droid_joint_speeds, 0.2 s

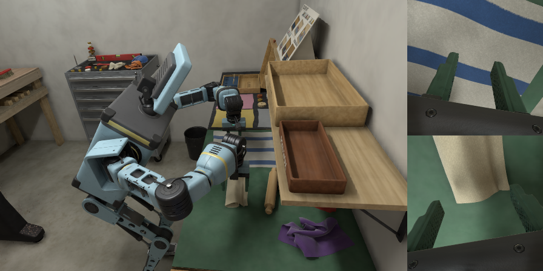R joints 133 41 -90 104 97 -94 -26, 517 -190 79, -1 0 -100, 100 -1 -1, 80. L joints 128 33 -80 105 94 -100 -15, 503 135 92, 1 1 -100, -100 -5 -1, 40. Torso joints 270. Base. Camera 566 -1022 833, -16 84 -52, 99 13 -8

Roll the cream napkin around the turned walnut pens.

[-0.08, -0.38, 0.02, -0.07, -0.06, 0.05, 0.30, 0.24, 0.00, 0.00, 0.00, 0.00, 0.00, 0.00, 0.00, 0.63, 0.000, 0.000, 0.000, 0.00]
